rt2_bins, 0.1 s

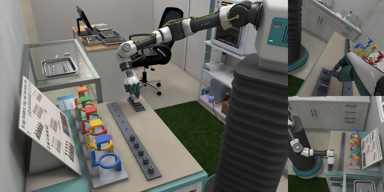R 310 -559 89, -7 12 -99, 59 81 6, 0, tips 15 42 124, 17 54 126, 7 45 63, -11 42 56, -22 41 51. Base. Camera 1158 151 686, -69 -54 -48, -61 79 -1

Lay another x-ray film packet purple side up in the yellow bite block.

0 138 133 131 117 126 137 255 128 128 128 128 128 128 128 128 128 128 128 128 128 128 128 128 128 128
